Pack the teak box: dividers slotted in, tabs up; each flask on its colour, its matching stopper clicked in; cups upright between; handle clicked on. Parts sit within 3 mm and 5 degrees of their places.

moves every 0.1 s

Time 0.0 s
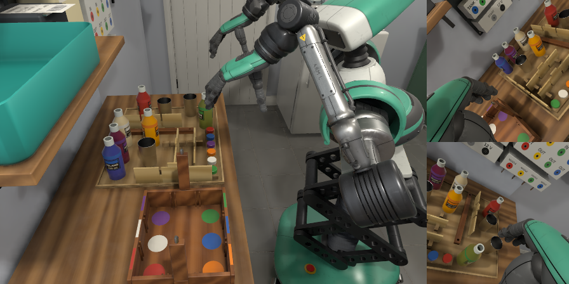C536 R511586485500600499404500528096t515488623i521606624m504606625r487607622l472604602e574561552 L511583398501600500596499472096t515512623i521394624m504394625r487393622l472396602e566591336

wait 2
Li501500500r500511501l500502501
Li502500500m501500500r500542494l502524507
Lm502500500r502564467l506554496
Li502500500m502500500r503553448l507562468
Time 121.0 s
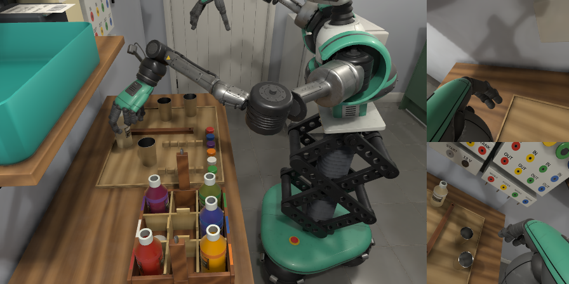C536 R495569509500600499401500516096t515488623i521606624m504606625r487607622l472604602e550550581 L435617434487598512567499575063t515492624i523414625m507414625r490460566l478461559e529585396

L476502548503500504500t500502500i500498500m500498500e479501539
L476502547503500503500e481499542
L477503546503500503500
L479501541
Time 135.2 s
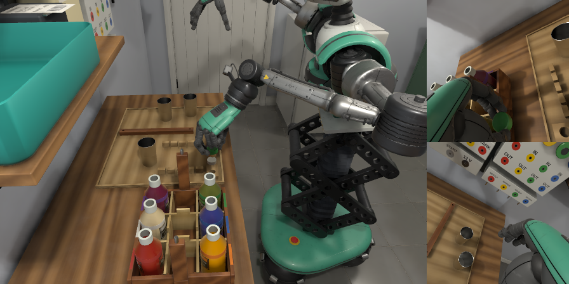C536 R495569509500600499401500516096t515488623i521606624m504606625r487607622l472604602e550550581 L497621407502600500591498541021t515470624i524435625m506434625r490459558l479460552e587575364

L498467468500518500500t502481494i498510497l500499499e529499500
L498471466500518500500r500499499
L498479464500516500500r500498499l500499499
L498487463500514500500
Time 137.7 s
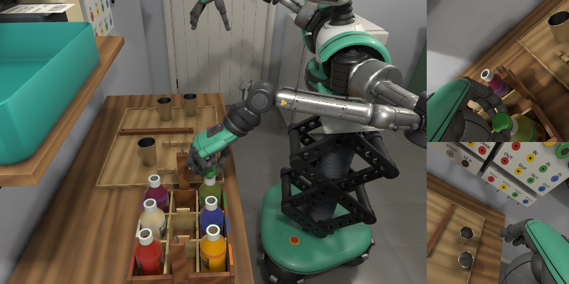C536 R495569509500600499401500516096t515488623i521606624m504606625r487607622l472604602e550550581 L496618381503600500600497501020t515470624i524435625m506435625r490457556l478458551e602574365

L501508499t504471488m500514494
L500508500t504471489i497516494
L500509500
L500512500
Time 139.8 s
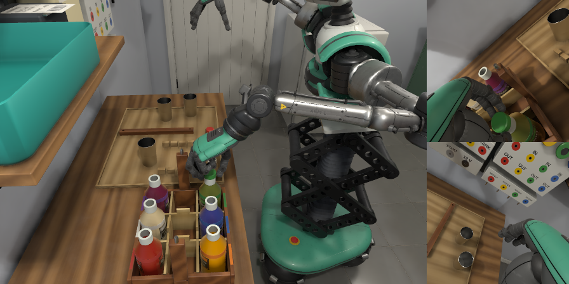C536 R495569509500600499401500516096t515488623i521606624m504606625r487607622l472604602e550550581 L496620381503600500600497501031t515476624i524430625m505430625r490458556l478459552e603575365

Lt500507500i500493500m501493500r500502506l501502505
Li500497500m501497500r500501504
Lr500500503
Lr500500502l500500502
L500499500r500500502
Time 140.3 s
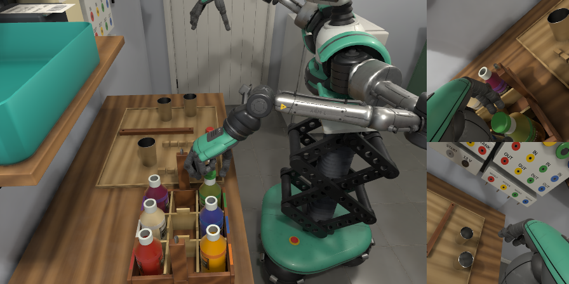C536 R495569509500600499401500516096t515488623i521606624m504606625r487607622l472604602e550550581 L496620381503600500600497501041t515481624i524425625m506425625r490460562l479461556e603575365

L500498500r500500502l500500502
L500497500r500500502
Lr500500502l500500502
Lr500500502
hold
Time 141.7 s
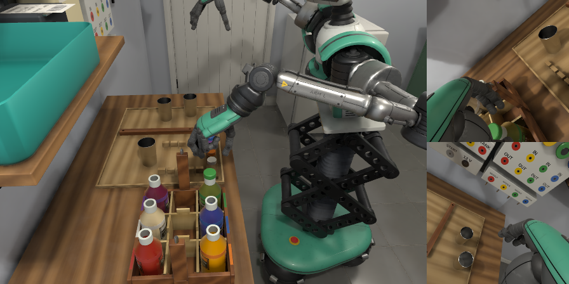C536 R495569509500600499401500516096t515488623i521606624m504606625r487607622l472604602e550550581 L498612391502600499600498501041t515481624i524425625m507425625r490460566l479461559e601575365

L504505539500506500500
L503516541500510500500
L501523542500513500500
L500528543501514500500
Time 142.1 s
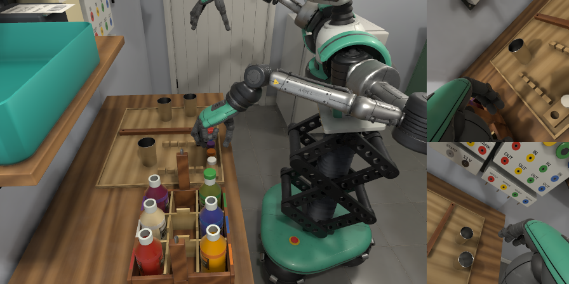C536 R495569509500600499401500516096t515488623i521606624m504606625r487607622l472604602e550550581 L499619410502600499599498485041t515481624i524425625m507425625r490460566l479461559e597575364

L499529543501515501500i500499500m500499500
L499530542501515501500
L498530539500514501500
L498530534500512500500
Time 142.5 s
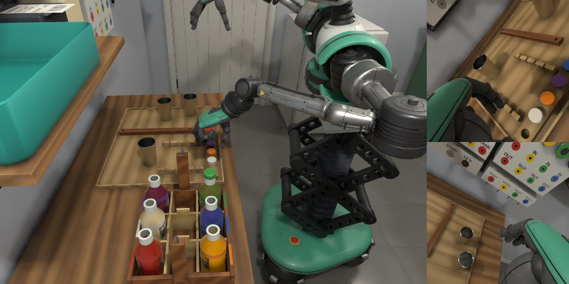C536 R495569509500600499401500516096t515488623i521606624m504606625r487607622l472604602e550550581 L497632428501600499593499464042t515481624i524424625m507424625r490460566l479461559e586576364

L498529528501510500500
L499525520501507501500
L500521512500505501500
L500512505
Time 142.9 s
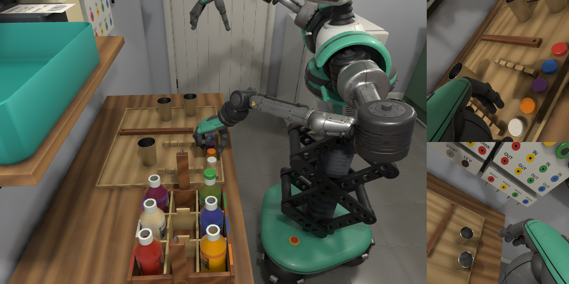C536 R495569509500600499401500516096t515488623i521606624m504606625r487607622l472604602e550550581 L497642435501600499589499455042t515481624i524424625m507424625r490460566l479461559e578579365

hold
L500499500
hold
L500500500t500497500i500502500m500502500
L500507500i500501500m500501500
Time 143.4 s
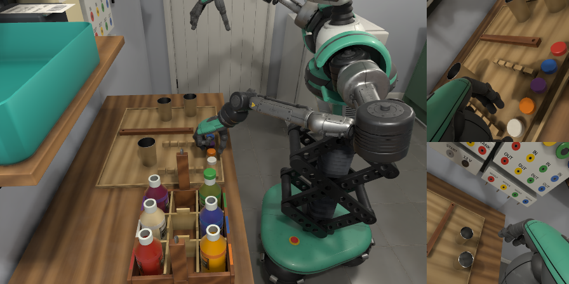C536 R495569509500600499401500516096t515488623i521606624m504606625r487607622l472604602e550550581 L497643436500600499589499455042t515481624i524424625m507424625r490460566l479461559e577579365

L500515500t501491499i500504500m500504500r500500499l500500499
L500520500t500499500r500500501l500500501
L500521499t500495500r500500499l500500499
L500518499t500501500r500500501l500500501
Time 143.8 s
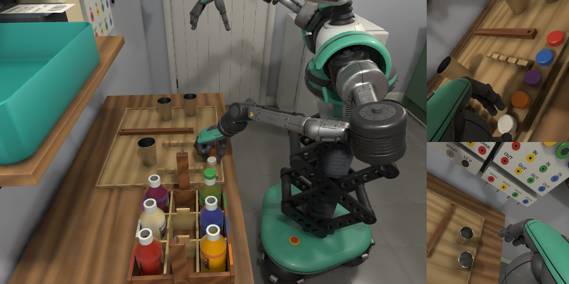C536 R495569509500600499401500516096t515488623i521606624m504606625r487607622l472604602e550550581 L497651435501600499589499455032t515476624i524428625m507428625r490460566l479461559e576581365

L500513500t500497500i500504500m500504500
L501507501t500497500
Li500504500m500504500
Lt500497500i500504500m500504500
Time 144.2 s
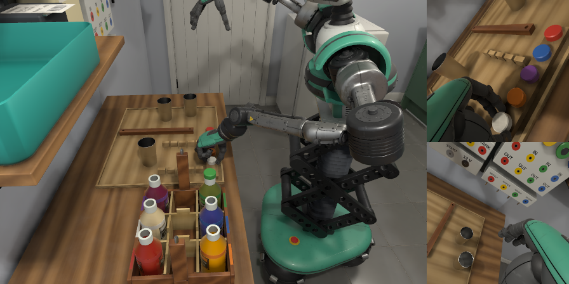C536 R495569509500600499401500516096t515488623i521606624m504606625r487607622l472604602e550550581 L497654436501600499589499455026t515473624i524432625m506432625r490460566l479461560e575581365

Lt500497500i500504500m500504500
Lt500501500i500504500m500504500
Lt500497500i500501500m500501500
Lt501489497i499503499m500504498r500500498l500500498
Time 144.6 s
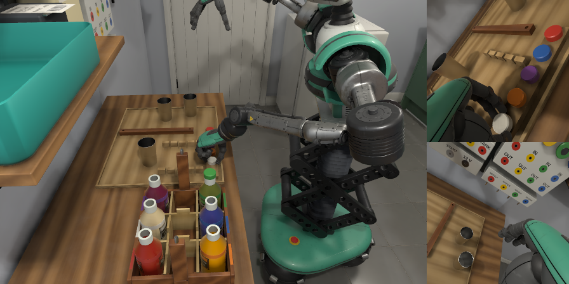C536 R495569509500600499401500516096t515488623i521606624m504606625r487607622l472604602e550550581 L497654436500600499589499455024t515473624i524435625m507434625r490460566l479461560e575581365

Lt502481495i499506498m499507497r500500497l501500497
L500498500t502480494i499508498m499508497
L499490499i499510497m499510496r500500497l501499497
L498481498t501482494r500500497
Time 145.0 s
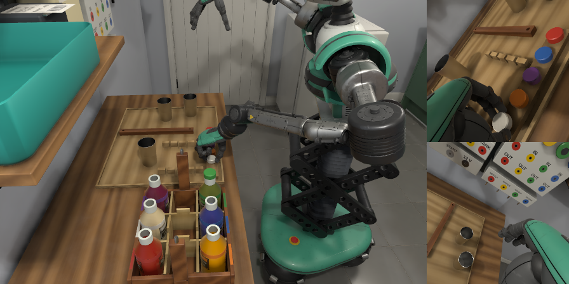C536 R495569509500600499401500516096t515488623i521606624m504606625r487607622l472604602e550550581 L497651435500600499589499455021t516470624i524435625m506435625r490460563l479460556e575581365

L495473494l500500498
L490469489r500500497l500500498
L483466483
L477465480r500500497l500499498
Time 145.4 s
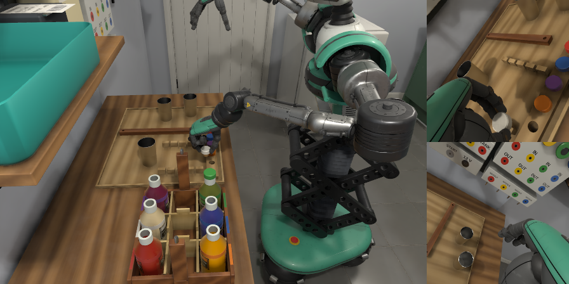C536 R495569509500600499401500516096t515488623i521606624m504606625r487607622l472604602e550550581 L491638429500600499589499455020t516470624i524435625m506435625r490460560l479460554e577579365

L472466476
L469469473r500499498l500499498
L467471471
L467472470
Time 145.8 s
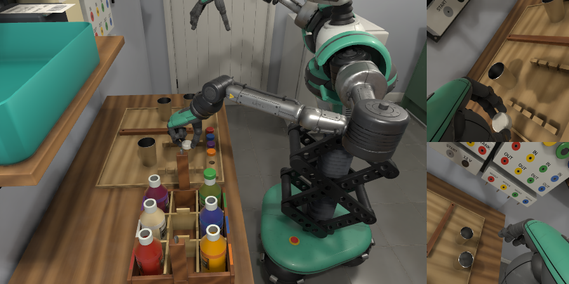C536 R495569509500600499401500516096t515488623i521606624m504606625r487607622l472604602e550550581 L478625417501600499589499455020t516470624i524435625m506435625r491459557l479459552e574579366

L469473469500499500500r499499499l500499499
L471473467
L474475463
L477479459t500482494r500499499
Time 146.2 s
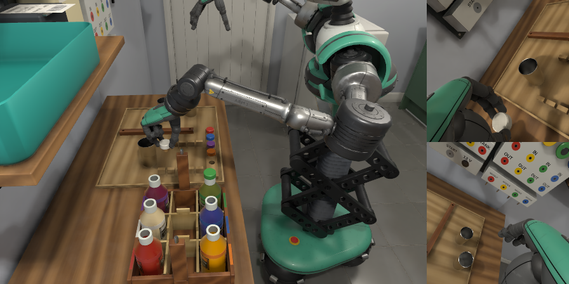C536 R495569509500600499401500516096t515488623i521606624m504606625r487607622l472604602e550550581 L466614402501600500589499455020t516470624i524435625m506435625r490458557l478458551e567580368

L482483455
L488488452e494497502
L494495449499499500500e498497500
L498499449e500497499
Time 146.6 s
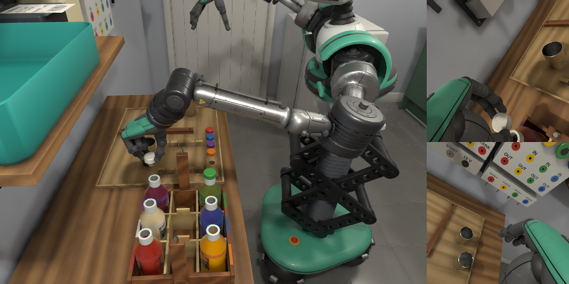C536 R495569509500600499401500516096t515488623i521606624m504606625r487607622l472604602e550550581 L462610381501600499590498456020t515470624i524435625m506435625r490458556l478458551e563580369

L502504452
L503504457
L504506464
L504506472
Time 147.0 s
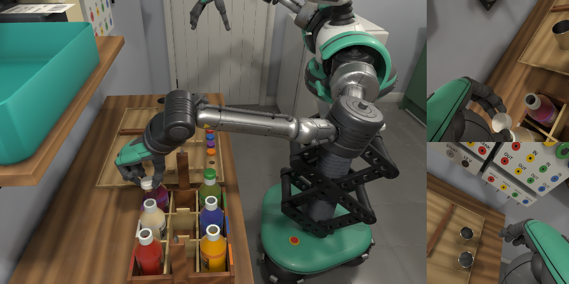C536 R495569509500600499401500516096t515488623i521606624m504606625r487607622l472604602e550550581 L464612363501600499590499456020t515470624i524435625m506435625r490458556l478458551e563580369

L503507483
L502507491
L501505496
hold
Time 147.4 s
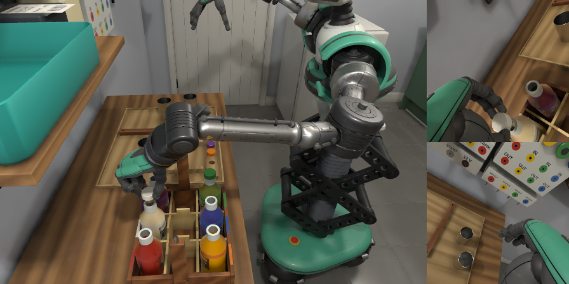C536 R495569509500600499401500516096t515488623i521606624m504606625r487607622l472604602e550550581 L464614360501600499590498456020t515470624i524435625m506435625r490458556l478458551e563580369

hold
hold
L500501500
L499503500
L499505500
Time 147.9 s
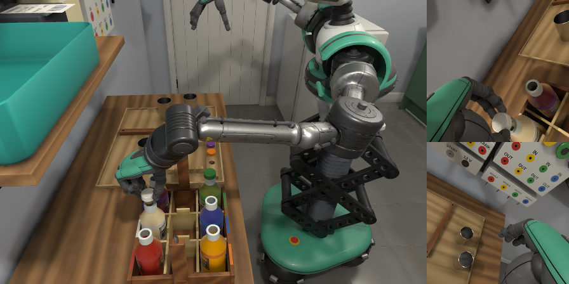C536 R495569509500600499401500516096t515488623i521606624m504606625r487607622l472604602e550550581 L464615360501600499590498456020t515470624i524435625m506435625r490458556l478458551e563580369

L500506501
L501506500
L500505500
L500503500
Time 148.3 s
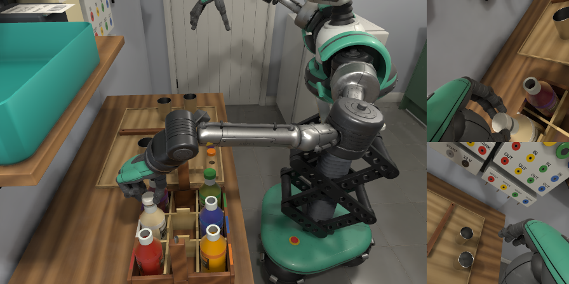C536 R495569509500600499401500516096t515488623i521606624m504606625r487607622l472604602e550550581 L464618360501600499590498456020t515470624i524435625m506435625r490458556l478458551e564580369

hold
hold
hold
L500502500t503474490i498514495m500513494r500499500
L500505500t503472489i497515495m500514494
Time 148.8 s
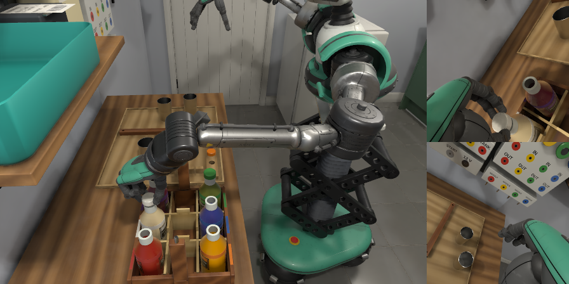C536 R495569509500600499401500516096t515488623i521606624m504606625r487607622l472604602e550550581 L464619360501600499590498456020t515470624i524435625m506435625r490457556l478458551e564580369

L501508500t503471489m500515494
L501509500
L500511500
L500515499
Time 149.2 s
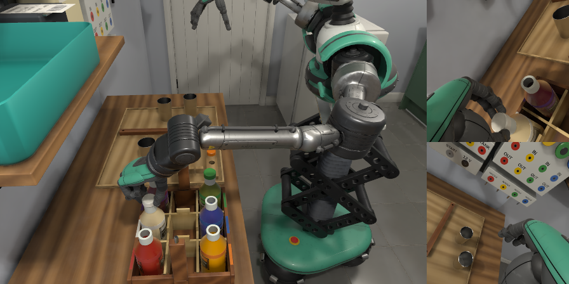C536 R496569510499600499401500516096t515488623i521606624m504606625r487607622l472604602e550550581 L464620360500600499590500456020t514470624i523436625m506435625r490457556l478458551e564581368

L500517499
L500517499
L499517499
L499516499
L499511499
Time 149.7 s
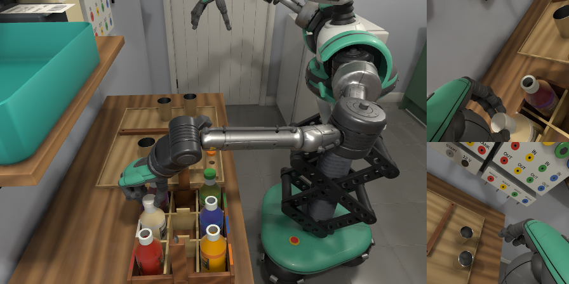C536 R496569510499600499401500516096t515488623i521606624m504606625r487607622l472604602e550550581 L464620360499600499590500456020t514470624i523436625m506435624r490457556l478458551e564581368

L500506499
L499504499
L500503499t503477492i499511497m500511496
Lt501492498i500504499m500504499
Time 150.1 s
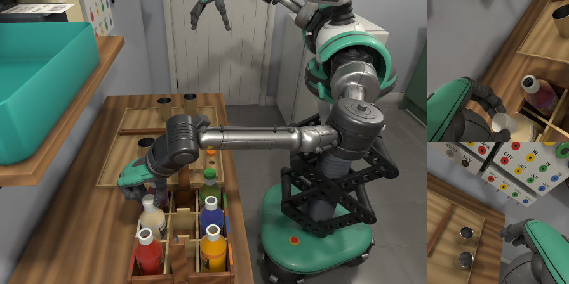C536 R495569509500600499401500516096t515488623i521606624m504606625r487607622l472604602e550550581 L464620360501600499590499456020t515470624i523435625m506435625r490457556l478458551e564581369

L500503500t500501500i500499500m500499500
Lm500499500
Lt500502500i499498500m500498500
Lt500502500i499498500m500498500
Lt500507500i500494500m500494500r500501501l500501501
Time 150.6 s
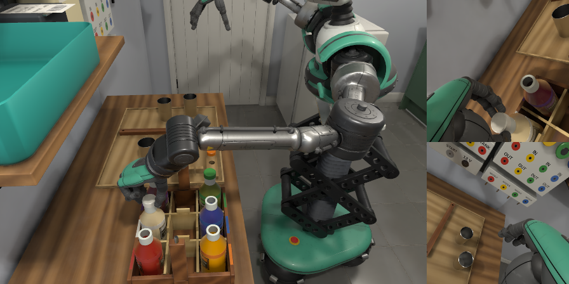C536 R495569509500600499401500516096t515488623i521606624m504606625r487607622l472604602e550550581 L464620360501600499590498456025t514473624i523433625m506432625r490457556l478458551e564581369

Lt500509500i500491500m500491500r500500503l500500503
Lt500507500i501492500m500494500r500502506l500501504
Li501497500m500498500r500501504l501503504
Lr500503504l501502505
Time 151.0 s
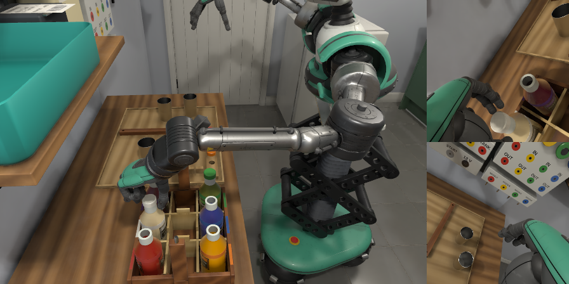C536 R495569509500600499401500516096t515488623i521606624m504606625r487607622l472604602e550550581 L464621360501600499590498456041t514481624i523424625m506425625r490458560l478459554e564581368

Lt501500500r500502504
hold
L500499500l500500502
L500498500r500499501
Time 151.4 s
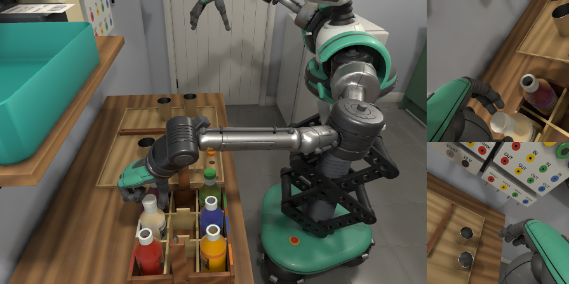C536 R495569509500600499401500516096t515488623i521606624m504606625r487607622l472604602e550550581 L464621360501600499590498456041t515481624i524425625m506426625r490461565l479461559e564581369

L500498500r500499501
hold
hold
L501492500
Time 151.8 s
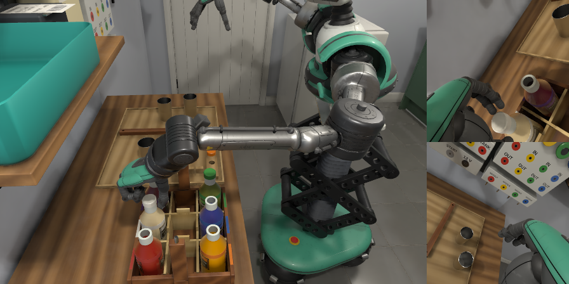C536 R495569509500600499401500516096t515488623i521606624m504606625r487607622l472604602e550550581 L464620360501600499590498456041t515481624i524425625m506426625r490460566l479461560e564581369

L501486501
L503485506
L507486512
L511485520
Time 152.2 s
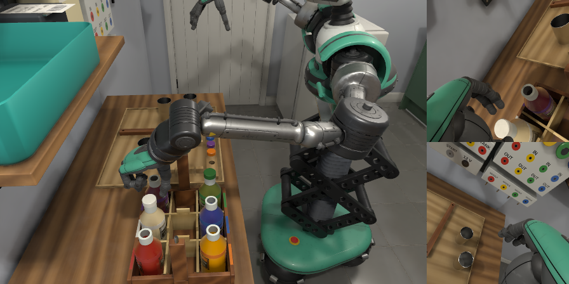C536 R495569509500600499401500516096t515488623i521606624m504606625r487607622l472604602e550550581 L465614362501600499590498456041t515481624i524425625m506426625r490460566l479461560e565580368

L515484527
L519482536
L522482542
L523487546
